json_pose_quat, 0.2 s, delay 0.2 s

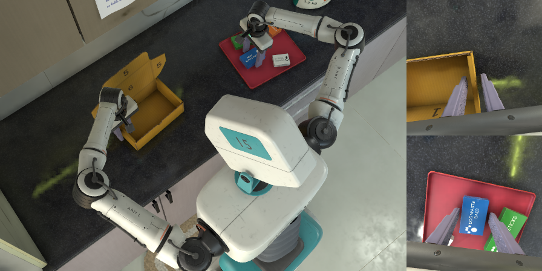R 456 -446 22, 0 0 -100, 99 -17 0, 66. L 541 95 49, 0 0 -100, 0 100 0, 30. Base. Camera -130 371 1619, 28 -27 -92, -70 -71 0
{"right": {"position": [0.456, -0.446, 0.022], "rotation": [0.003, 0.764, 0.645, 0.000], "gripper": 0.066}, "left": {"position": [0.541, 0.095, 0.049], "rotation": [0.001, 0.001, 1.000, -0.001], "gripper": 0.030}, "base": [0.000, 0.000, 0.000]}

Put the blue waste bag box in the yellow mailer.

{"right": {"position": [0.456, -0.446, 0.020], "rotation": [0.003, 0.764, 0.645, 0.001], "gripper": 0.060}}
